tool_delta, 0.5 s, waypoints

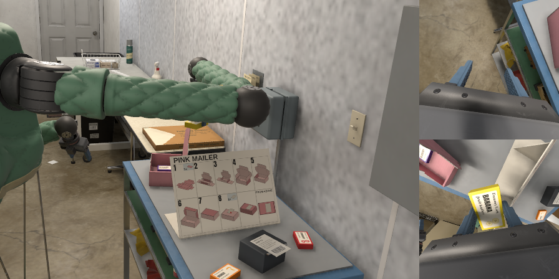R -18 516 1708, 0 100 0, 86 0 -52, 53. L -519 752 1857, 10 82 57, 98 2 -20, 70. Base. Camera 893, 2 33 95, 100 -6 0

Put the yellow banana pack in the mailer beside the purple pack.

R543392579501500472490 L500500500 B500500500
